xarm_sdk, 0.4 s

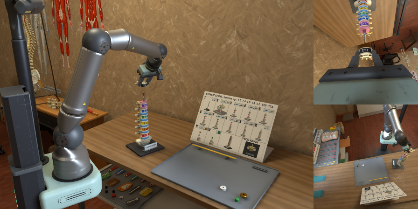R 485 192 372, -4 61 -79, -100 -7 0, 37. Base. Camera -198 -1058 754, 49 81 -33, 85 -52 -1
arm.set_servo_cartesian([484.9, 191.9, 371.5, -180.0, 37.6, -86.2])
arm.set_gripper_position(285)
base.move(0.0, 0.0, 0.0)

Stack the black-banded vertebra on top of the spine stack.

arm.set_servo_cartesian([485.1, 190.8, 351.9, -179.6, 38.0, -85.4])
arm.set_gripper_position(224)
base.move(0.1, -0.2, 0.0)
